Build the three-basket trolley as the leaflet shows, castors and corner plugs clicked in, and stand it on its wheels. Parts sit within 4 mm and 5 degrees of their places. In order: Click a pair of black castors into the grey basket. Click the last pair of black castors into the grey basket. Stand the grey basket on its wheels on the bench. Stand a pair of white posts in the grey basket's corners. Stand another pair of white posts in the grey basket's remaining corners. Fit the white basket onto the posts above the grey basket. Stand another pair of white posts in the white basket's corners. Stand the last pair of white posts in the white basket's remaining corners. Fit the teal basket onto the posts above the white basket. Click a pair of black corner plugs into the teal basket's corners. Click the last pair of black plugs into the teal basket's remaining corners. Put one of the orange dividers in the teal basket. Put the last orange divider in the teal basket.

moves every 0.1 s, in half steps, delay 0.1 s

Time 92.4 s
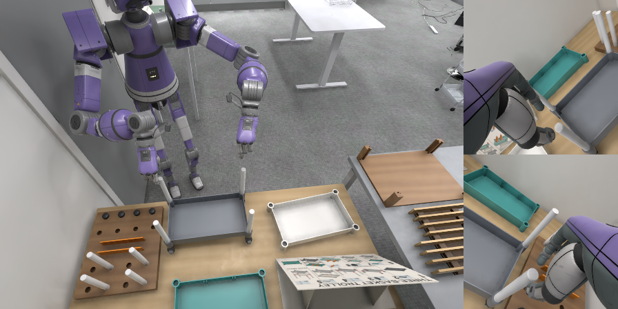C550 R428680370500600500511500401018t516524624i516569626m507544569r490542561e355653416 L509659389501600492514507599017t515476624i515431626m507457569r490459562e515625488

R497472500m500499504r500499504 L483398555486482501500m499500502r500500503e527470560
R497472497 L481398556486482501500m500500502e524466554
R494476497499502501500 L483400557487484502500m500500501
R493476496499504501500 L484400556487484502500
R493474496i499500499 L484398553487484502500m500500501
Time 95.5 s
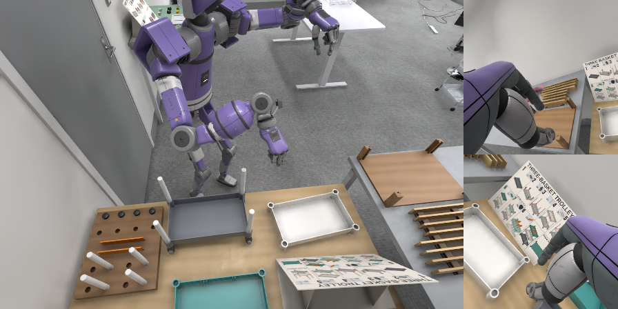C550 R545665383500600498551498414018t516524624i515570626m507543574r490541566e459647390 L589602461521594473441534573017t515476624i515430626m506457574r490459566e569606553

B540536555
B536532550
B532528545
B526523537
B521518529
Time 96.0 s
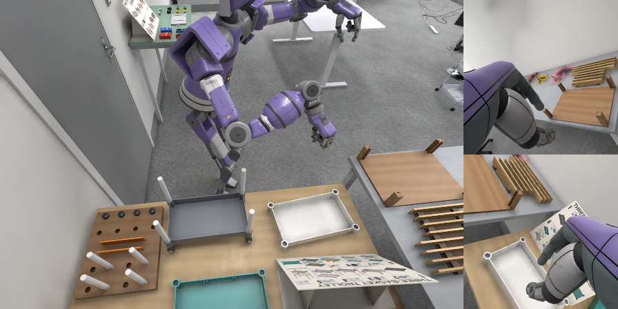C550 R589665403500600498566498425018t516524624i515570626m507543574r490541566e505647395 L618602488525594477429534562017t515476624i515430626m506457574r490459566e581606576

B516513521
B510508513
hold
hold
hold
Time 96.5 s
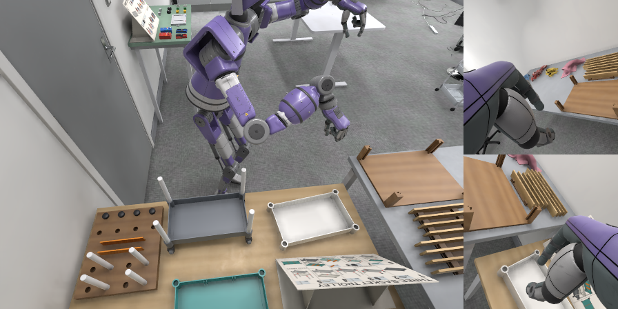C550 R601665411501600498570498429018t516524624i515570626m507543574r490541566e521647399 L625602497527594479426534558017t515476624i515430626m506457574r490459566e585606585

hold
hold
hold
hold
hold
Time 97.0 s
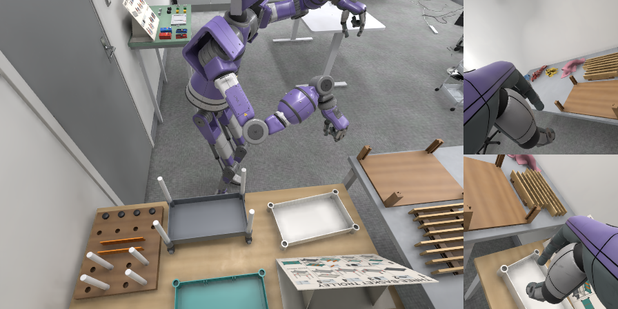C550 R601665411501600498570498429018t516524624i515570626m507543574r490541566e520647399 L625602497527594479426534558017t515476624i515430626m506457574r490459566e585606584

hold
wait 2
Lt500505501i500493501m499500507
Lt500517502i500480502m498492528
Lt500529500i503471500m498465546
Lt500530498i505475498m497443542
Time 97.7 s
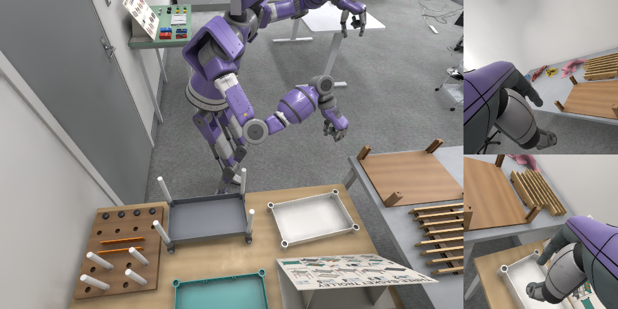C550 R601665411501600498570498429018t516524624i515570626m507543574r490541566e520647399 L625602497527594479426534558034t515486626i515417628m506455592r490459566e585606584

Lt500521497i506483497m499445523
Li506492498m503469505
Li504496499m503487500
hold
Rm499500501
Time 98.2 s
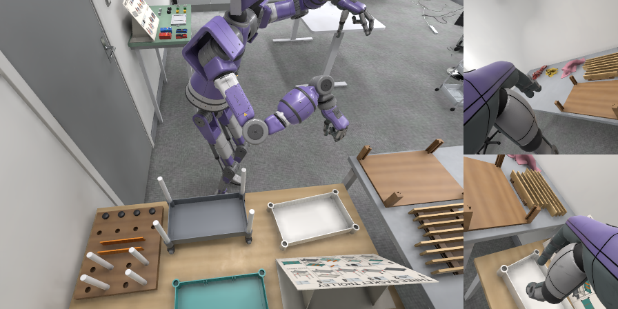C550 R601665411501600498570498429018t516524624i515570626m507543574r490541566e520647399 L625602497527594479426534558096t515512623i523395625m506395625r490459566e585606584

Rt499495501i500507501m499500507r500499502
Rt499483502i500520502m498506526r500499519
Rt499471500i503529500m498531545r498514544
Rt500470498i505528497m496555543r498546553
Rt501479497i506517497m498550525r497564536
Ri504508498m502530506r500547514
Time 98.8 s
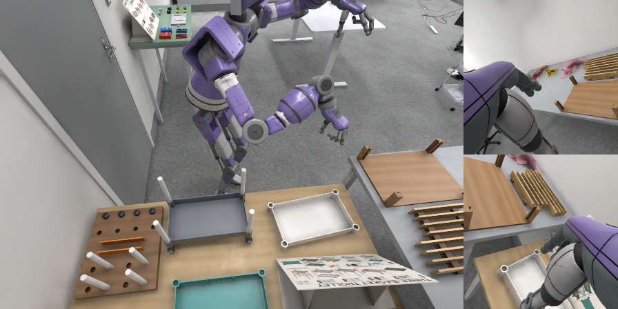C550 R601665411501600498570498429070t515498625i517598626m502569619r488552609e520647399 L625602497527594479426534558096t515512623i524394624m506394626r490459566e585606584

Rm502516500r500523500
Rr500511498
R497512494500502500500t500503501i500493501m500494500r500500498
R489546481498508498500t500509501i500488501r500492499
R481578466496514497500t500511501i500488501m500489500r500489500
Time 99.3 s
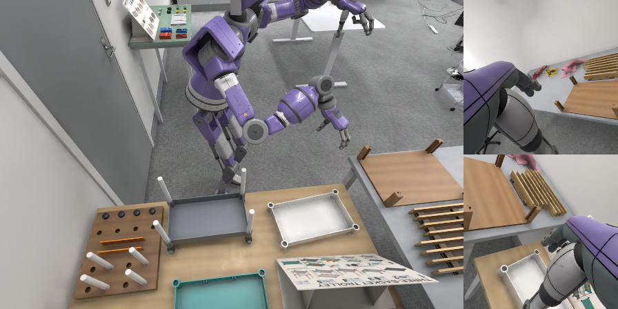C550 R600666410501600498570498428096t515489623i521604625m504603626r487604622e520648399 L625602497527594479426534558096t515512623i524394624m506394626r490459566e585606584

R476594459494518497500t499512500i500488500m500490500r500488500
R476594459494518497500t499511500i500488500m500488500r500488500
R476598459496518497500t500512500i500489500m500488500r500488500
R476596459495516495500t500513500i500489500m500488500r500488500e458520503
R477594461493516495500t500511500i500490500m500493500r500490500e466518504
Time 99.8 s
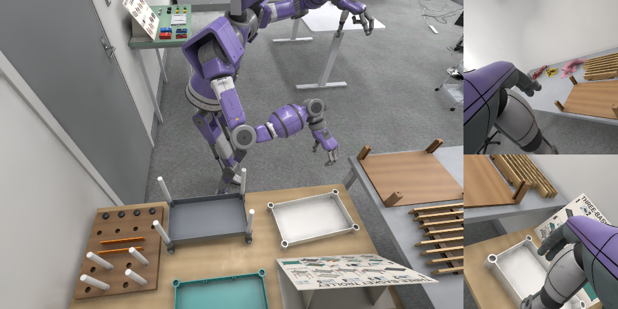C550 R595688400503600494559493419062t515506624i521584625m504584626r488584622e508655399 L625602497527594479426534558096t515512623i524394624m506394626r490459566e585606584

R477594461494518497500t500510500i500495500m500494500r500495500
R477594461496518497500t500503500i500496500m500496500r500497500
R479592460495516495500t500503500r500498500
R479594460494516497500t500501500i500498500
R476596459494518497500t500506499i500495499m500498499r500499500e497516521
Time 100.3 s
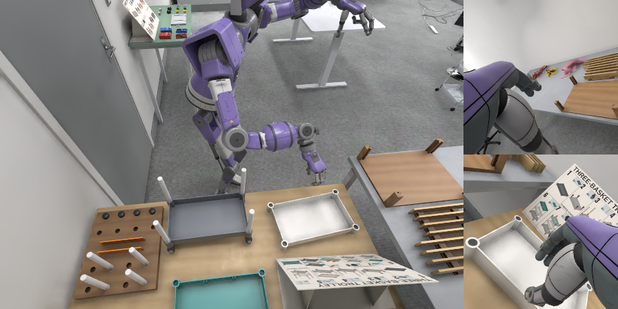C550 R590712390505599489546488412041t515518624i521574626m504574626r488575622e501660402 L625602497527594479426534558096t515512623i524394624m506394626r490459566e585606584

R479592460493518495500t500502500i500499500m500500499
R479584464496516497500i500501500
R488550481m500501500
R497514492
hold
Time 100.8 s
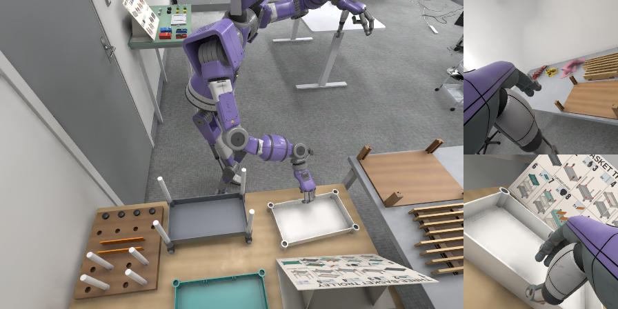C550 R585733381505599484533483407037t515521624i521573625m504573625r488574622e502664408 L625602497527594479426534558096t515512623i524394624m506394626r490459566e585606584

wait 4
R500498500
hold
hold
hold
R500530500t500504500i500496500m500497500r500496500
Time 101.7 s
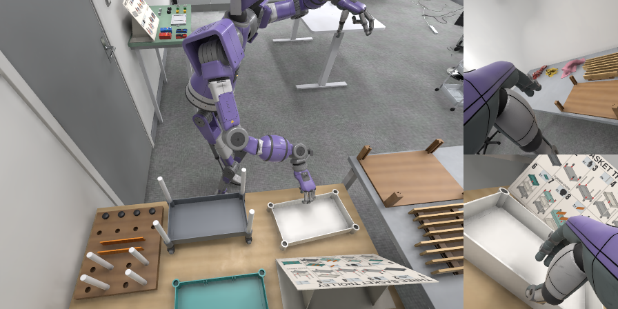C550 R585733381505599484533483407038t515521624i521574625m504574625r488574622e502664408 L625602497527594479426534558096t515512623i524394624m506394626r490459566e585606584

R500558500t500505500i500495500m500496500r500495500
R500566502t500505500i500495500m500496500r500495500
R502552500t500505500i500495500m500496500r500495500
R500532500t500504500i500495500m500496500r500495500
R500518500t500504500i500495500m500496500r500495500
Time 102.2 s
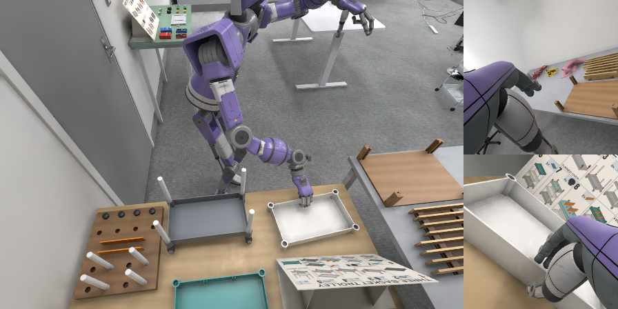C550 R585744381505599484533483407027t515526624i521568625m504569625r488568622e507666413 L625602497527594479426534558096t515512623i524394624m506394626r490459566e585606584

Rt500504500i500495500m500496500r500495500
Rt500504500i500495500m500496500r500495500
R500500502500500498500t500504500i500495500m500496500r500495500
Rt500505500i500494500m500496501r500495500
Rt500505500i500494500m500496501r500495500
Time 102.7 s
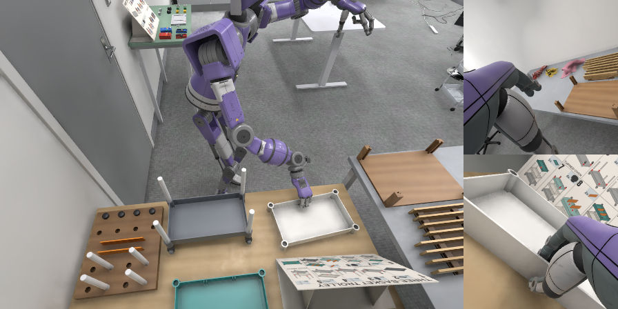C550 R585747381506599484533483407014t515532625i521560626m504563625r488560622e508666414 L625602497527594479426534558096t515512623i524394624m506394626r490459566e585606584

Rt500505500i500494500m500495500r500495500
Rt500505500i500494500m500494500r500495500
Rt499500500m500494500r500495500
Rt500500499i500498499m500495499
Rt501509497i500493497m500498498r500496500
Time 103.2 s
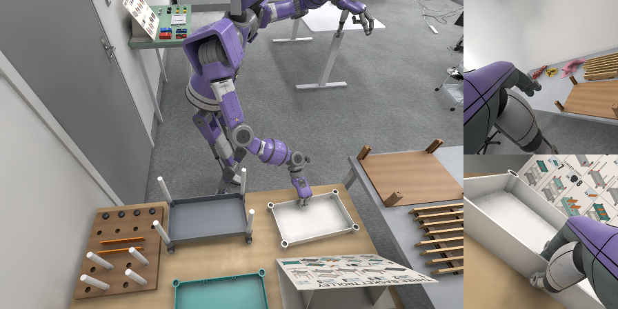C550 R585747381506599484533483407003t515537625i521553627m504555626r488553622e507666414 L625602497527594479426534558096t515512623i524394624m506394626r490459566e585606584

Rt503526489i499484493m500495496r500496500
Rt505540479i497476488m501491495
R500494500t506542475i496473486m501490495r501493496
R500484500t504541476r502491495
R500456498i495472485
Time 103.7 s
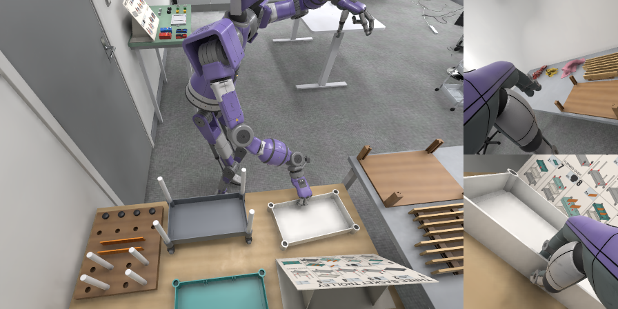C550 R585747381506599484533483407000t517540624i523553626m505552624r487550623e507667414 L625602497527594479426534558096t515512623i524394624m506394626r490459566e585606584

R500430498e473488465
R500414498r501492496e474482459
R500416500e479482464
R500444502
hold
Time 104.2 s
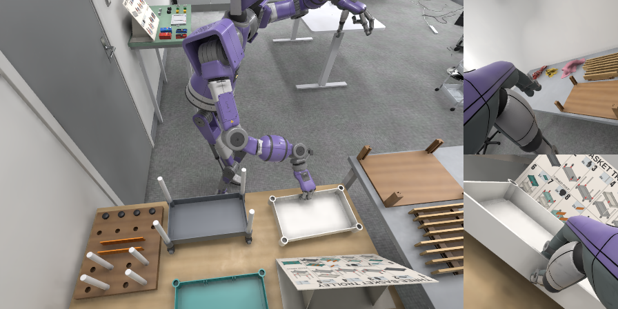C550 R585730381506599485533483407000t516540624i522553626m505551624r487549622e501663407 L625601497527594479426534558096t515512623i524394624m506394626r490459566e585605584

hold
Rr503492496
R500490500 Lt500498501i500503501m500502500
R500460498496496501500 Lt500493501i500508501m500508500
R500424498496490499500 Lt500489501i500511501m500511500
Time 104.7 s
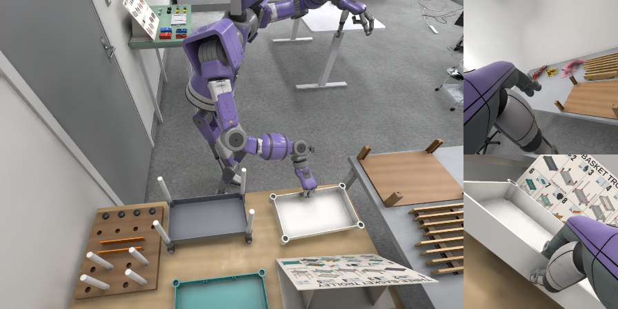C550 R585728381506599485533484407000t516540624i522553626m505551624r488549622e500663406 L625602497527594479426534558096t515512623i524395624m506394626r490459566e585605584

R500396500496482499500 Lt500487501i500512500m500511500
R498388500498478498500e469462448 Li500511500m500511500
R500384498498476498500e473456447 Li500511500m500512500
R500384500498476498500e477454450 Lt500497498i500512500m500512500
R500380502498476498500e480454454 Lt500492499i500511500m500512500
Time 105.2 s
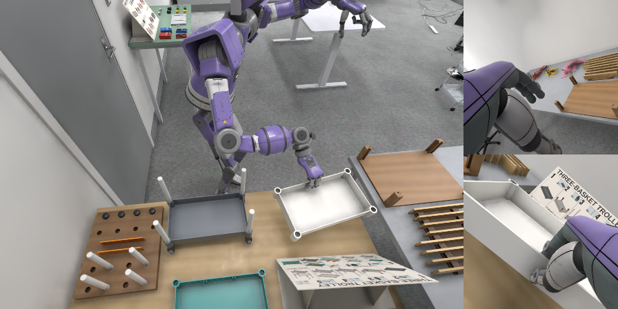C550 R584703380509598485547482413000t517540624i522553626m505551624r488548622e494656395 L625602497527594479426534558069t515497625i523413626m506411626r490459566e585606584

R501380504498474498500e484452458 Lt500490500i500511500m500512500
R502384514498472496500e489452463 Lt500489500i500505500m500505500
R506386529498470496500 Lt500489500i500504500m500505500
R509402551498468496500 Lt500498500i500502500
R512414573498464496500 Lt500494499i500506499m500506498r500500498
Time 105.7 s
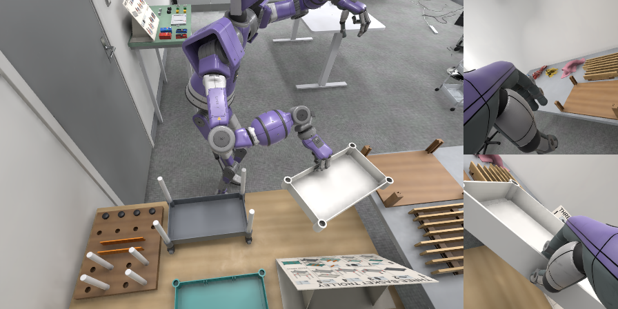C550 R585674384514598487565480427000t517540624i522553626m505551624r488548622e490644385 L625602497527594479426534558043t515484625i523426626m506425626r490459566e585606584

R514438593498464496500 Lt500498500i500501500m500501500r500501500
R515458603498466496500 Lt500496500i500502500m500502500
R517478613498468498500t503540477r501493496e545514518 Lt500492499i500503500m500503500r500500499
R516490605498474498500e545516520 Lt500499500i500499500m500499500r500500501
R511496571500484498500
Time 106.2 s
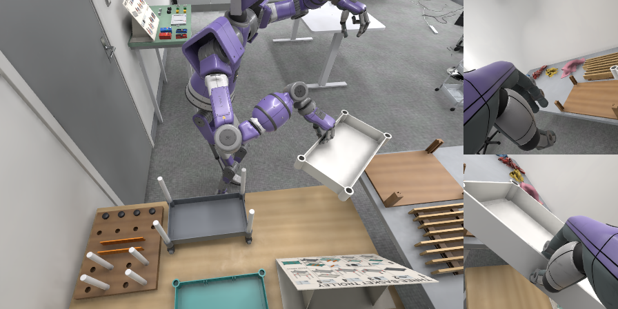C550 R589660407520598490583478449000t517540624i522553626m505551624r488548622e497643386 L625602497527594479426534558033t515478624i523430625m506430625r490460565e585606584

R506498528500494498500
hold
hold
hold
R500498500499500496500 B500500497
